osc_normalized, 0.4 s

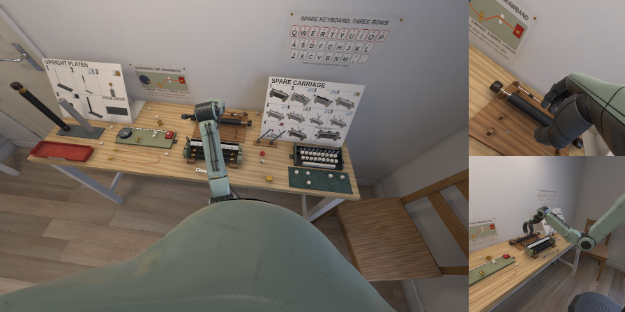R 718 200 110, 21 1 -98, 98 2 21, 42, tips 19 26 149, 31 87 150, 9 87 150, -13 48 80. Base. Camera 99 10 758, 54 8 -84, 15 -99 0

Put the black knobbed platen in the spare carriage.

[0.348, -0.090, -0.148, -0.011, 0.056, 0.006, 0.27, 0.000, 0.000, 0.000, 0.000, 0.000, 0.000, 0.000, 0.000, 0.000, 0.000, 0.000, 0.000, 0.000, 0.000, 0.000]
